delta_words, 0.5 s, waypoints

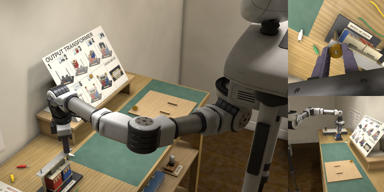R -287 870 1057, 0 100 0, 26 0 -96, 24. Base. Camera 1016, 0 52 85, 100 0 0

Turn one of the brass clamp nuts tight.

R away 1 cw 36 close 9 B500500500
